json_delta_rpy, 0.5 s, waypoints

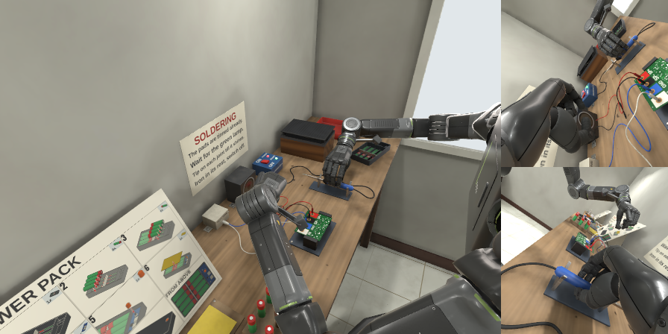R 420 -216 845, -6 43 -90, 0 90 43, 16, tips 15 30 125, 21 61 125, 4 61 126, -12 61 122, -28 58 110. L 523 79 953, 38 -33 -86, -3 93 -37, 6, tips 17 -32 106, 18 -62 108, 6 -43 74, -10 -40 66, -22 -38 59. Base. Camera 200 607 1487, 49 -67 -56, -83 -55 -7

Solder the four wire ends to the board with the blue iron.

{"right": {"position": {"x": -0.1, "y": -0.5, "z": 11.4}, "rotation": {"roll": 0.0, "pitch": 0.1, "yaw": -0.1}, "grip": 0.01, "thumb": {"thumb_x": 2.1, "thumb_y": 20.8, "thumb_z": -7.2}, "index": {"index_x": -0.7, "index_y": -10.2, "index_z": -3.0}, "middle": {"middle_x": -0.1, "middle_y": -5.6, "middle_z": -2.1}, "ring": {"ring_x": 0.6, "ring_y": -3.1, "ring_z": -1.3}, "little": {"little_x": 1.0, "little_y": -2.7, "little_z": -1.0}}, "left": {"position": {"x": 0.0, "y": -0.1, "z": 0.0}, "thumb": {"thumb_x": 0.1, "thumb_y": -0.1, "thumb_z": 0.0}, "index": {"index_x": 0.1, "index_y": -0.3, "index_z": -0.2}, "middle": {"middle_x": -0.1, "middle_y": -0.2, "middle_z": 0.3}, "ring": {"ring_x": 0.0, "ring_y": -0.1, "ring_z": 0.0}, "little": {"little_x": 0.2, "little_y": 0.0, "little_z": 0.0}}}
